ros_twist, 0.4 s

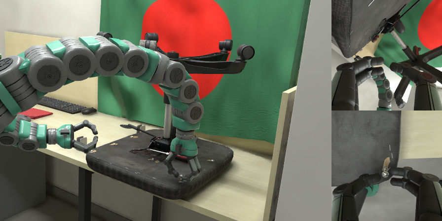R 646 -587 79, 0 0 -100, -17 -99 0, 18, tips 0 -20 129, 12 16 131, -12 14 130. L 681 -235 152, 58 -82 1, 58 42 70, 11, tips 0 15 130, 12 -13 131, -12 -14 131. Camera -406 -931 591, 90 36 -25, 39 -92 7

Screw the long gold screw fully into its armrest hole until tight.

right_twist: {linear: {x: 0.006, y: -0.012, z: 0.000}, angular: {x: -0.01, y: 0.01, z: 2.14}}
right_gripper: {position: 0.015}
right_thumb: {thumb_x: 0.000, thumb_y: 0.005, thumb_z: 0.001}
right_index: {index_x: 0.000, index_y: -0.004, index_z: -0.001}
right_middle: {middle_x: 0.000, middle_y: 0.000, middle_z: 0.000}
left_twist: {linear: {x: 0.000, y: 0.000, z: 0.000}, angular: {x: 0.00, y: 0.00, z: 0.00}}
left_gripper: {position: 0.011}
left_thumb: {thumb_x: 0.000, thumb_y: 0.000, thumb_z: 0.000}
left_index: {index_x: 0.000, index_y: 0.000, index_z: 0.000}
left_middle: {middle_x: 0.000, middle_y: 0.000, middle_z: 0.000}
